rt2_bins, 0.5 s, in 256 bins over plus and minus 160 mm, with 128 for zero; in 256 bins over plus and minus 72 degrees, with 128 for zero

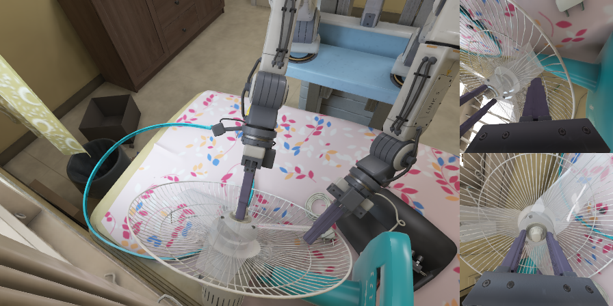R 923 -42 909, 71 11 -69, -64 -30 -71, 42. L 889 99 845, 81 -32 -49, 18 93 -31, 0. Camera 1110 114 1434, -45 -39 -80, -52 85 -12

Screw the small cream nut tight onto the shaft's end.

0 128 128 128 65 137 188 120 128 128 128 128 128 128 254
